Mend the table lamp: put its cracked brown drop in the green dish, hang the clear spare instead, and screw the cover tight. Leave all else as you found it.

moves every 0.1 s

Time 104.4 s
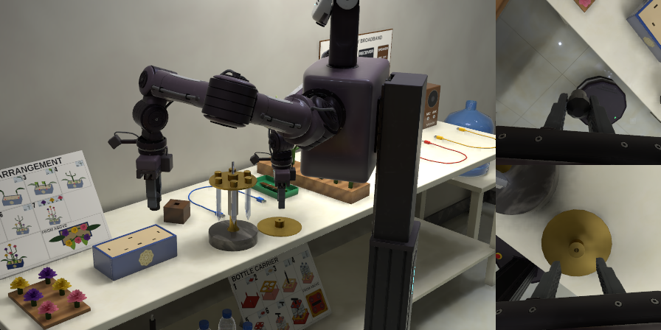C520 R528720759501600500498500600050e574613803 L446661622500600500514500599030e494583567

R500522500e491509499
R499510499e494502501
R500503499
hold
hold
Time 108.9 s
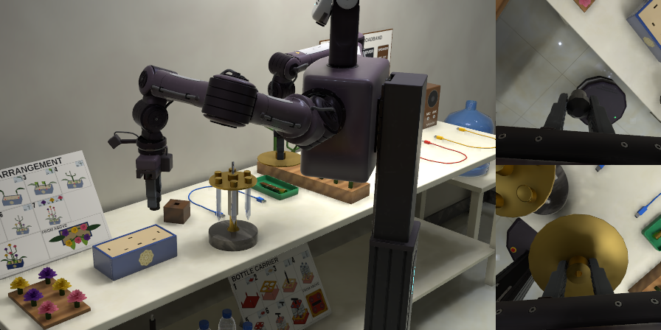C520 R526679758500600500498500600031e583598802 L446661622500600500514500599030e494582567

R490464493e489470495
R481464486e476463492
R470477480e462460489
R462491475e450463485
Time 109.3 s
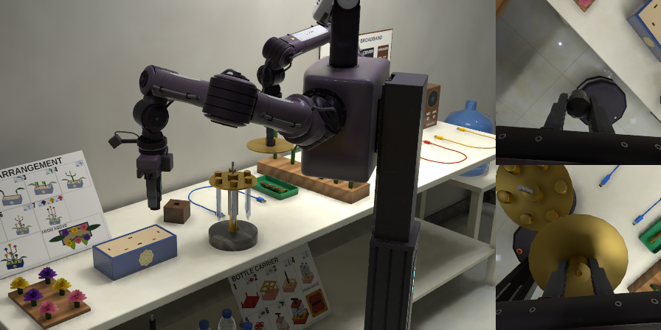C520 R516666751500600501498499600031e573583798 L446661622500600500514500599030e494582567

R458497472e446470481
R456500471e446478478
R457500471e449485476
R463500474e457492478
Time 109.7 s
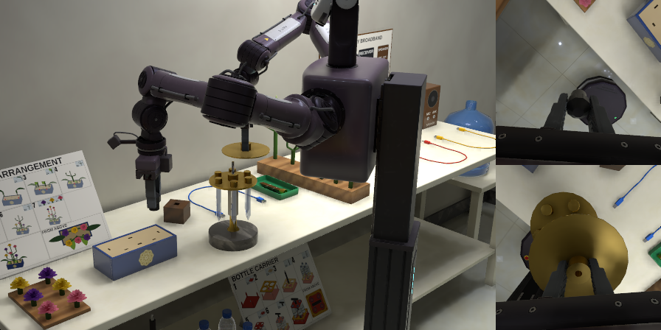C520 R497666739501600501498499600031e550572788 L446661622500600500514500599030e494582567

R473501481e469497483
R483503488e480500489
R490505494e487502493
R495507498e491503496
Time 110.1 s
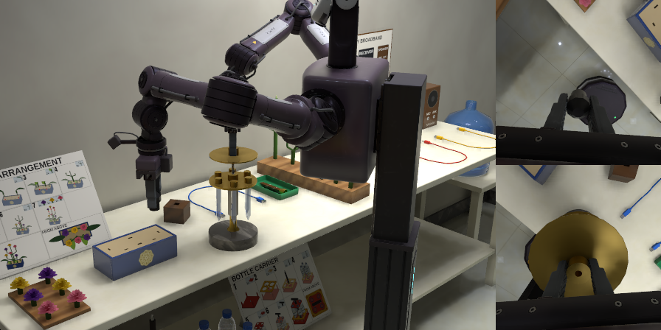C520 R489668734500600500498500600031e540572783 L446661622500600500514500599030e494583567

R499508500
R501506500
hold
hold
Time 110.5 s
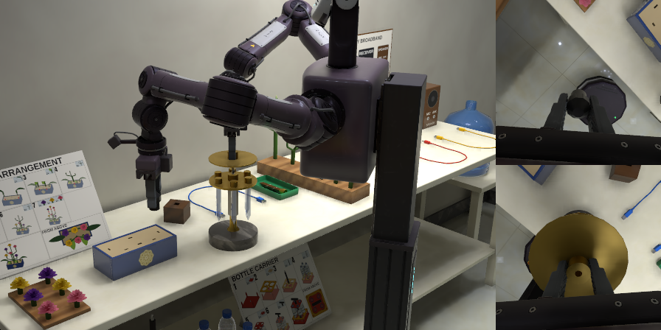C520 R489670733500600500498500600031e539573782 L446661622500600500514500599030e494583567

hold
R501499501
hold
R501501501
R501503502
R501504502
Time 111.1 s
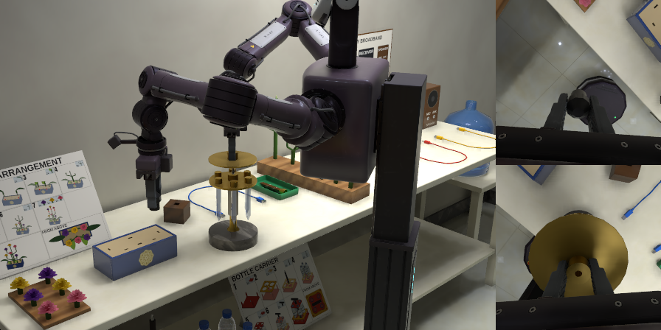C520 R489671734500600500498500600031e538573783 L446661622500600500514500599030e494583567

R501504501
R502504501
R502504501
R501505501
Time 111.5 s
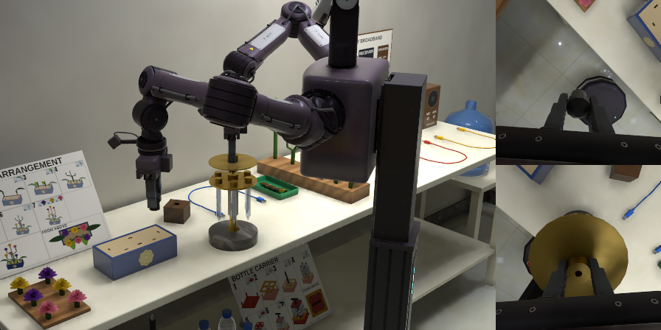C520 R489674734500600500498500600031e538574783 L446661622500600500514500599030e494583567

R501505500
R501505500
R501504501
R501504501
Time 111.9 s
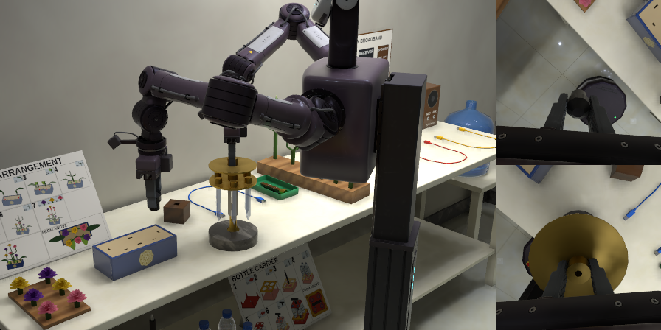C520 R489676734500600500498500600031e537576783 L446661622500600500514500599030e494583567

R501505501
R501505501
R501505500
R501504500
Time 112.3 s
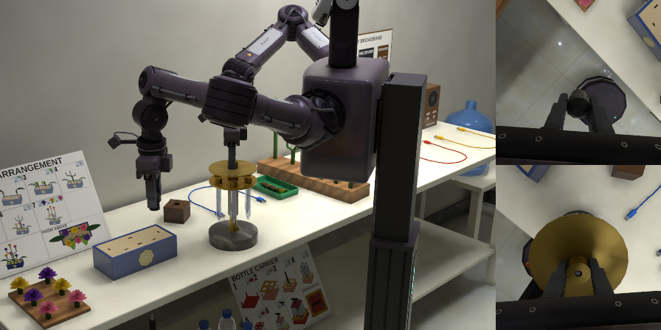C520 R489679734500600500498500600031e536577783 L446661622500600500514500599030e494583567

R501504501
R501505501e497509504
R501505501e496512504
R501504501
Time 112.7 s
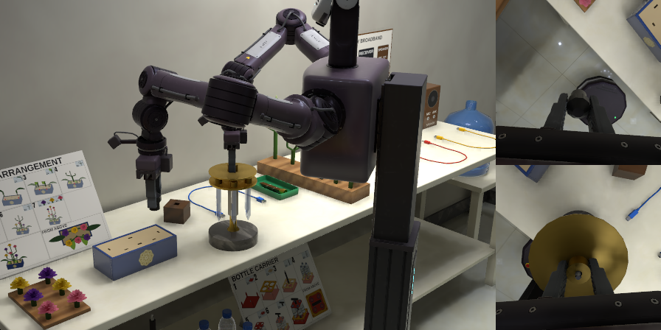C520 R489681734500600500498500600031e534580784 L446661622500600500514500599030e494582567

R501504501
hold
hold
hold
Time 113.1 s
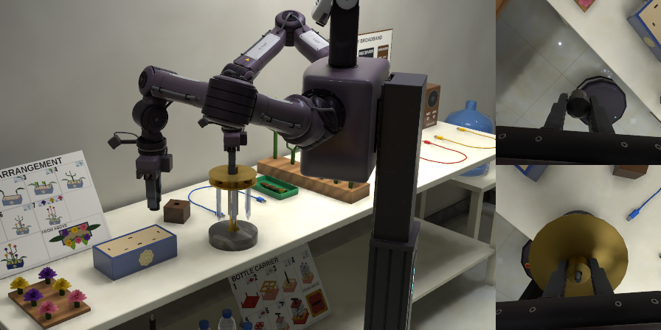C520 R489682734500600500498500600031e534581784 L446661622500600500514500599030e494583567

R501500501500500500515 L504499507500501500500
R501499501 L507498515500503500500
R501494501 L512498527500506500500
R501486501 L516498538500507500500
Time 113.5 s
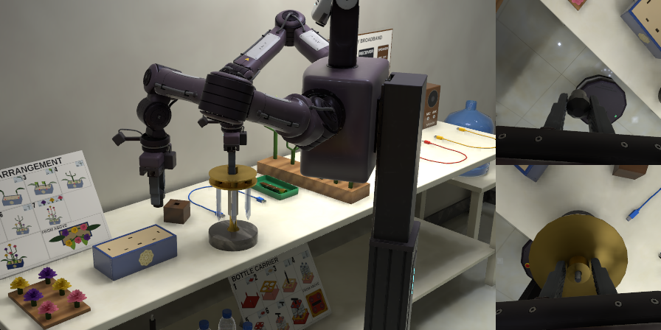C520 R489681734500600500498500600044e534581784 L448661628500600500518500598030e492581570

R502475500 L519498545500509500500e485483527
R503468501 L521497548500510500500e484482531
R506473510 L521497548501510500500e484484534
R508482520 L521498548501510500500e484486536
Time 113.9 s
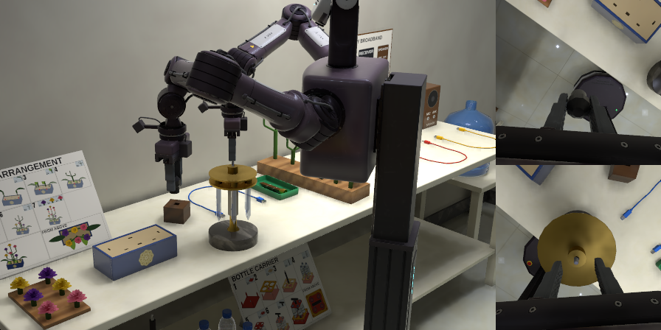C520 R490670736500600500498500600046e540576785 L456660649500600499532501595030e485573583

R512492534 L521498549501509500500e485488539
R515498544 L520498550501509500500e487490541
R517501549 L520497549500510500500e488491543
R517501549 L520497548500510500500e490493544
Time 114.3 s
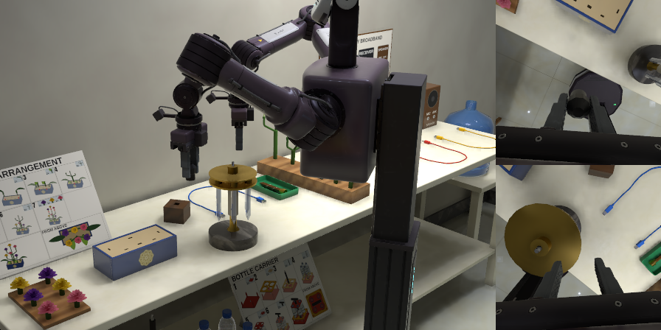C520 R495668754500600500498500600046e555579793 L465659670500600499546501589030e480568600

R517501548 L520498548501510500500e493494545
R517501548 L520498547501510500500e496496546
R516500547 L520497546501509500500e499497546
R516500547 L520498547501509500500e502498547
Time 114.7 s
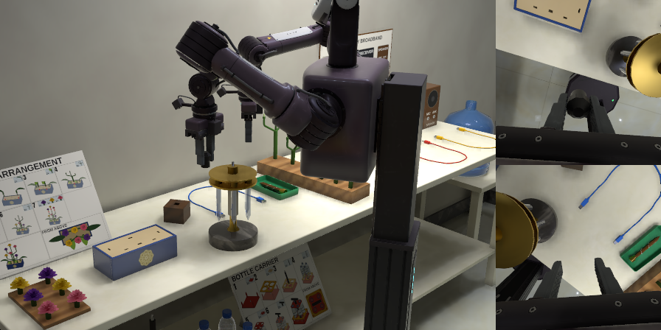C520 R502669775500600499498501600046e570586799 L473659692500600500558500581030e478566620

R516500545 L519498547501510500500e505499547
R514501540e518507502 L519498546501510500500e508500547
R510500529501500500500e511501500 L519498546500510500500
R506499517e505497499 L519498545500510500500
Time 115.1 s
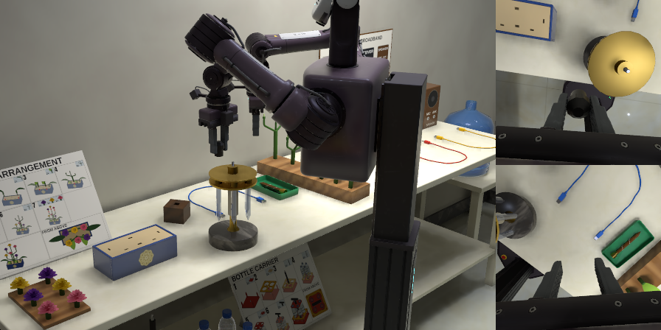C520 R507670792500600499498501600046e580591800 L480658711500600499569500573030e481565641

R503499507 L519498543501509500500
R501498500 L517499539501509500500
L513500529501507500500
L509502519501504501500
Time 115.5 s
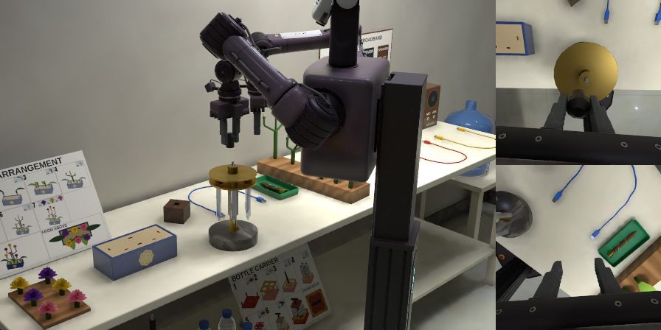C520 R508670795500600500498500600046e580590800 L488658731500600499579500562030e488567657

L505505511501502500500
L503506505
L501504501
hold
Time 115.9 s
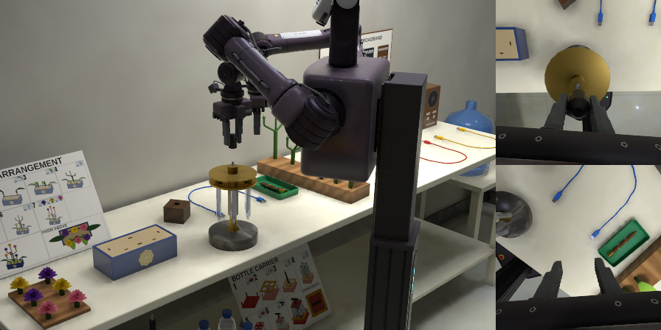C520 R508670795500600500498500600046e580590800 L489660735500600500580500560030e489569661

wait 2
L501499498
hold
R501499498 L500499496
hold
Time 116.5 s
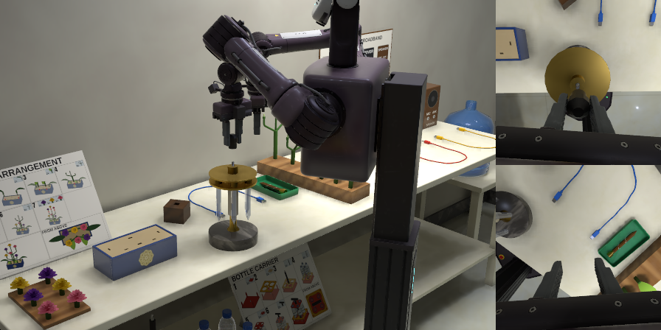C520 R508670795500600500498500600046e580590800 L489660734500600500580500560030e489569660

L501500497
hold
hold
hold
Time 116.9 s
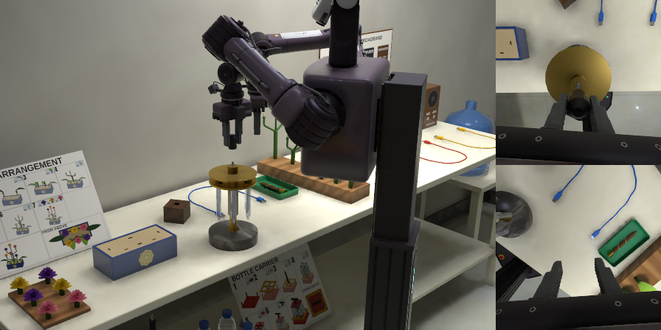C520 R508670795500600500498500600046e580590800 L489660734500600500580500560030e489569660

L501504498500498501500
L501509498500495501500
L501514498500493500500
L501517498500493500500e491518505
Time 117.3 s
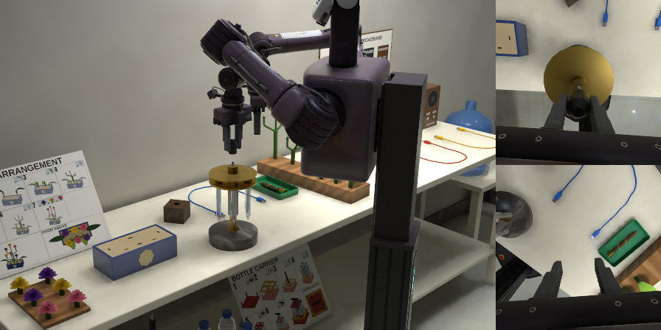C520 R508670795500600500498500600046e580590800 L489665734500600500575500566030e487571661

L501517498500495500500
L501515498
R501498498 L501511499
L502508499
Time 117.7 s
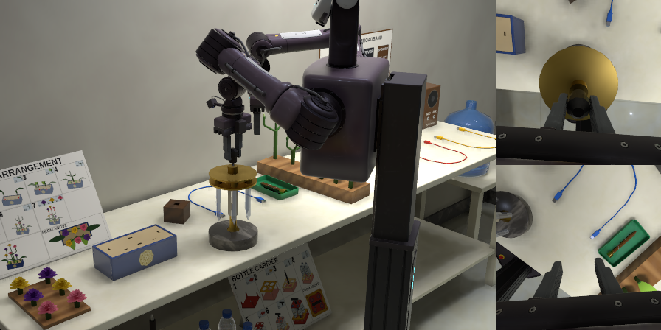C520 R508669795500600500498500600046e580590800 L490672734500600500573500569030e485577662

L501506498
L500505498
L500503498
hold
hold
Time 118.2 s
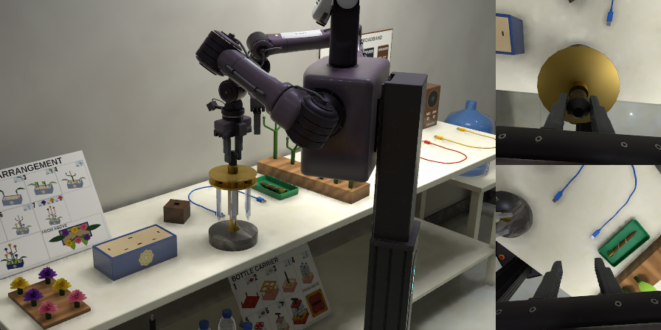C520 R508669795500600500498500600046e580590800 L490673734500600500573500569030e484578663

L500501498500511500500
L500501498500525500500
L500501498501539500500e508490502
L501501498500550500500
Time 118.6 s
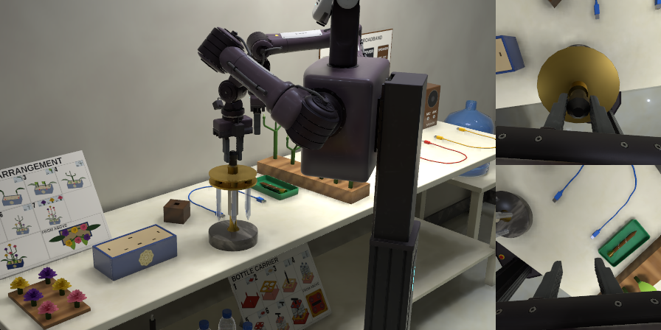C520 R508669795500600500498500600046e580590800 L490673734500600500592500540031e486575663

L501501498500554500500
L501501498500555500500e514486504
L501501498500555500500
L501501498500556500500e507496504
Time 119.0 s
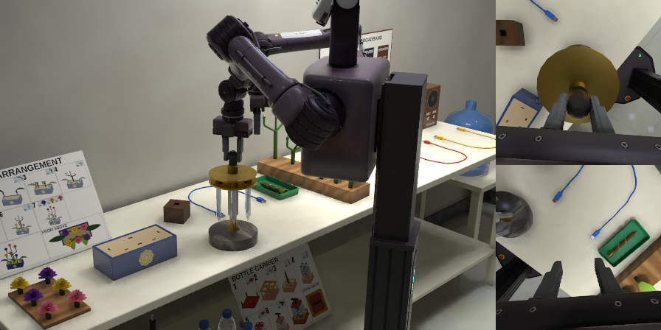C520 R508669795500600500498500600046e580590800 L489673734500600500592500461030e492569664

L501501498500556500500e500503502
L501501498500555500500e499504502
L501501498500555500500e500503503
L501501498500555500500e501502503
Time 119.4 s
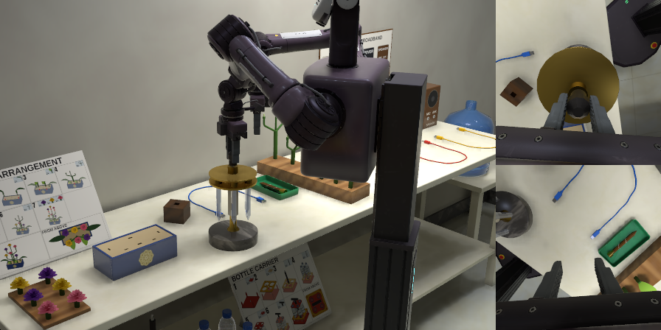C520 R508669795500600500498500600046e580590800 L489673734500600500532500405030e491569663

L501501498500555500500e500503503
L501501498500555500500e500502503
L501501498500555500500e500503503
L501501498500555500500e500503503
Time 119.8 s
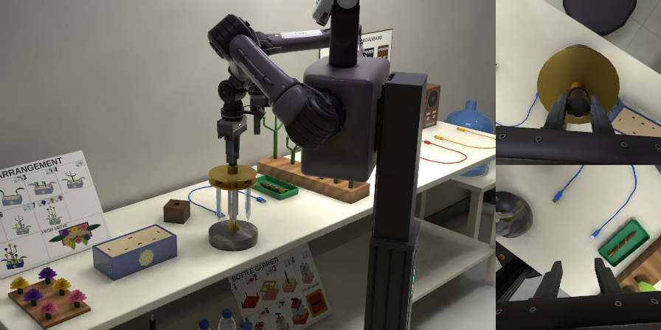C520 R508669795500600500498500600046e580590800 L489673734500600500452500412030e492569664

L501501498500556500500e500503503
L501501498500556500500e501502503
L501501498500555500500e500503503
L501501498500555500500e500503503
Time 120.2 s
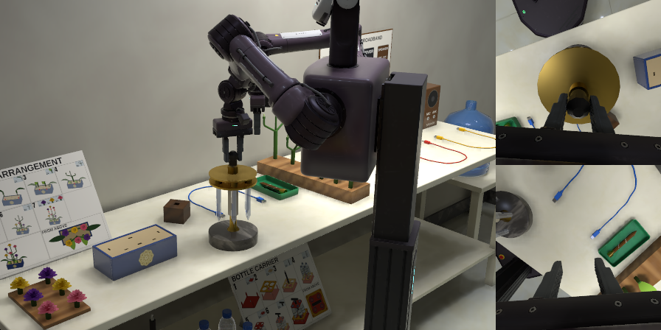C520 R508669795500600500498500600046e580590800 L490673734500600500403500476030e492569664

L501501498500555500500e500503503
L501501498500555500500e500503503
L500501498500555500500e500503502
L500501498500555500500e501502502
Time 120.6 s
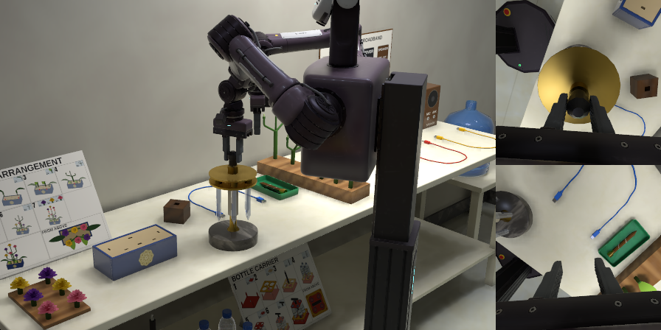C520 R508669795500600500498500600046e580590800 L490673734500600500417500556030e491569664

L500501498500555500500e500503502
L500501498500555500500e500502502
L500501498500555500500e501501503
L500501498500554500500e500502502
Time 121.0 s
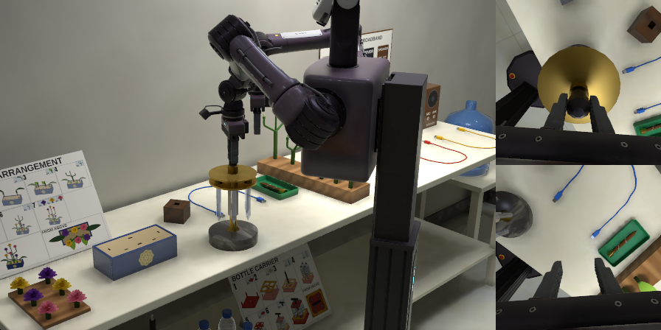C520 R508669795500600500498500600046e580590800 L490673734500600500485500599030e492569664

L500501498500544500500e500503502
L500501498500531500500
L500501498500517500500
hold
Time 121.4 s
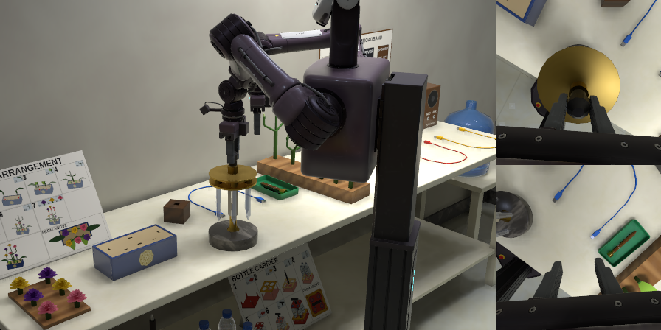C520 R508669795500600500498500600046e580590800 L490674734500600500533500594030e492568664

hold
L500499499
hold
hold
hold
L501499499
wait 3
L501499499500498500510
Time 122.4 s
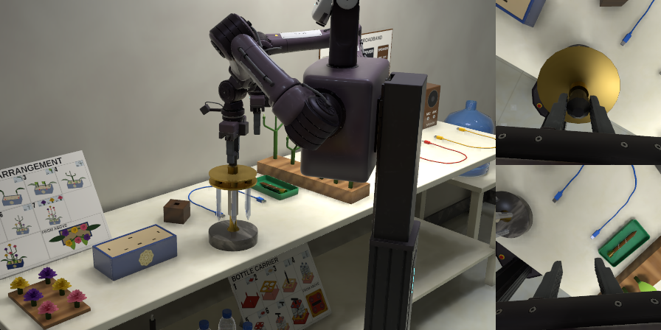C520 R508669795500600500498500600046e580590800 L490674734500600500534500594030e493568664

L500500498500489500500
L500501498500477500500
L500501498500462500500
L500501498500451500500
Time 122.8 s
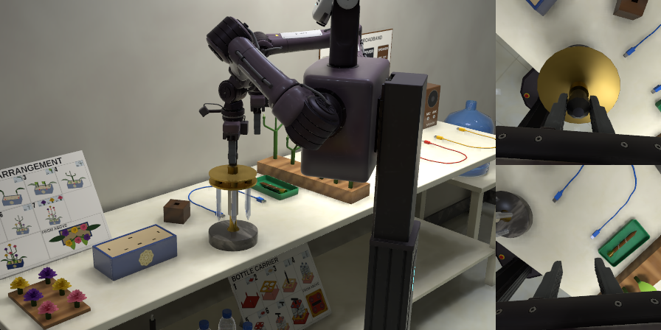C520 R508669795500600500498500600046e580590800 L490674734500600500500500600030e490571664

L500501498500446500500
L501500498500445500500
L501499498500445500500
L501499498500445500500
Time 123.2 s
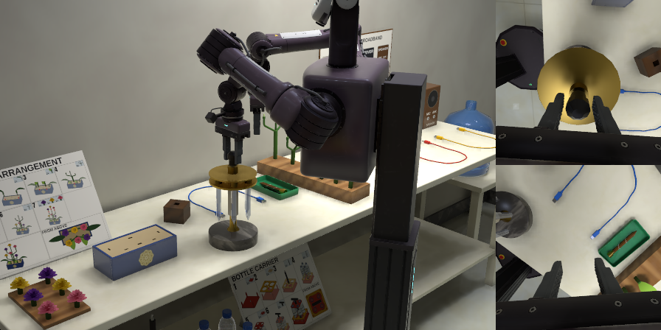C520 R508669795500600500498500600046e580590800 L489674734500600500427500568040e485578663

L501500498500445500500
L501500499500446501500
L501500499500446501500e499506503
L501499498500446500500e502499502
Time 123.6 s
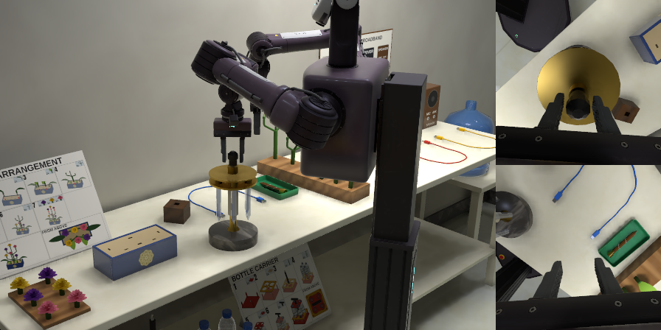C520 R508669795500600500498500600046e580590800 L489674734500600500400500491040e481583662

L501499498500446500500e502499502
L501499498500445500500e501500501
L501499499500445500500e501500501
L500500499500445500500e500503502
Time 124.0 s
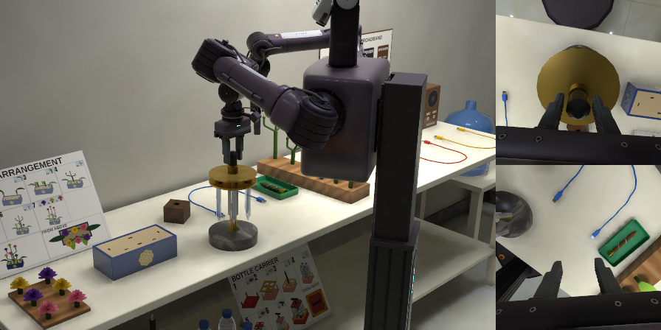C520 R508669795500600500498500600046e580590800 L490674734500600500439500421040e482583662

L500500498500446500500e501501502
L501499498500446500500e501501502
L501499498500445500500e501501502
L501499499500445500500e501501502
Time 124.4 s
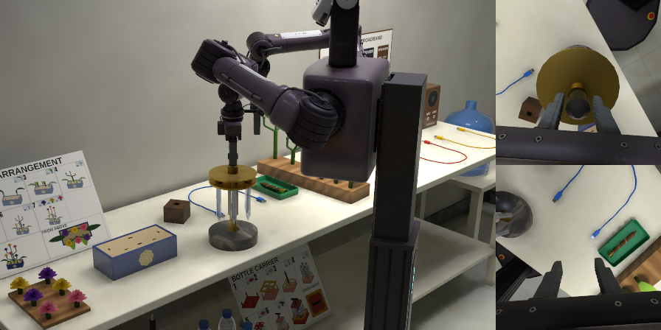C520 R508669795500600500498500600046e580590800 L490674734500600500507500400040e481583662

L500499498500446500500e502501504
L501499498500446500500e502500503
L501500498500445500500e502500503
L501500499500445500500e501503503
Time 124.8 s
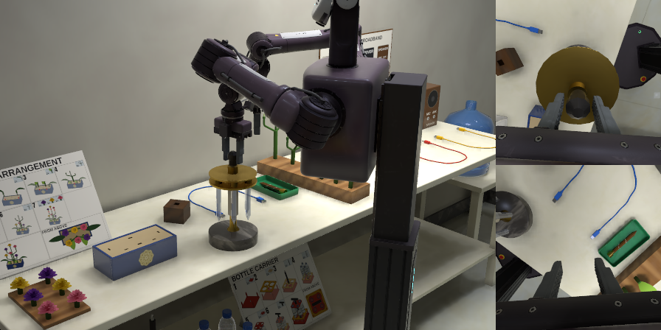C520 R508669795500600500498500600046e580590800 L490674734500600500585500447040e481582662

L501499499500446500500e501502503
L500499498500446500500e501502503
L500499498500445500500e501501502
L501500499500447500500
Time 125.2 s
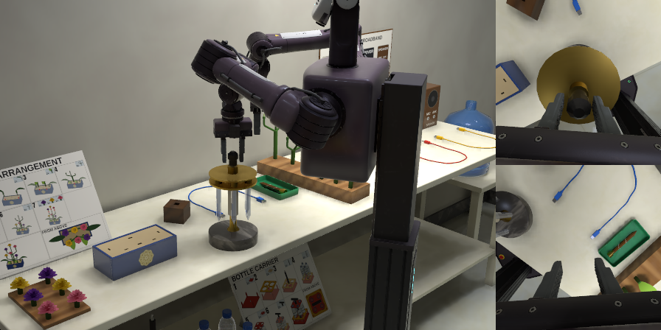C520 R508669795500600500498500600046e580590800 L489674734500600500596500526040e481583662

L501499499500457500500
L501499498500471500483e500503502
L500499498500495500500
L501499498500519500500
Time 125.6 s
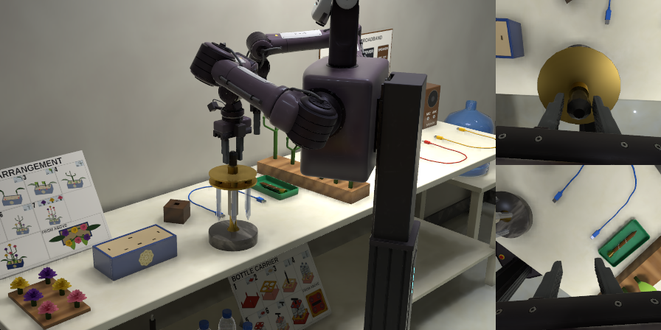C520 R508669795500600500498500600046e580590800 L489674734500600500578500563040e481584662

L501500499500538500500e507489502
L501500499500549500500
L501499498500553500500
L501499498500554500500e510485501
